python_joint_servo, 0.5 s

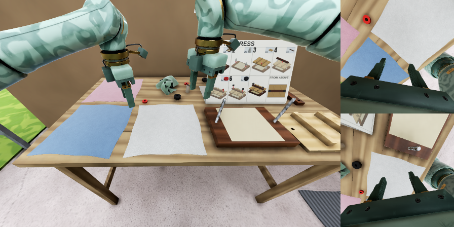R joints 135 24 -98 80 -108 120 -103, 589 -122 160, -1 0 -100, -88 -47 1, 61. L joints 124 26 -85 83 149 -129 44, 588 126 134, -1 0 -100, -88 -47 1, 61. Torso joints 142. Base. Head -3 41. Camera 248 -4 359, 75 -4 -66, -5 -100 0
right.servo_j([2.358, 0.414, -1.712, 1.390, -1.884, 2.098, -1.803])
right.gripper.move(0.061)
left.servo_j([2.157, 0.450, -1.478, 1.448, 2.596, -2.259, 0.764])
left.gripper.move(0.061)
torso.move(0.142)
base.move(0.000, 0.000, 0.000)
head.move(-0.050, 0.721)

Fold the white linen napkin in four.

right.servo_j([2.268, 0.335, -1.725, 1.202, -1.933, 2.057, -1.563])
right.gripper.move(0.048)
left.servo_j([2.007, 0.319, -1.325, 1.192, 2.456, -2.378, 0.365])
left.gripper.move(0.049)
torso.move(0.141)
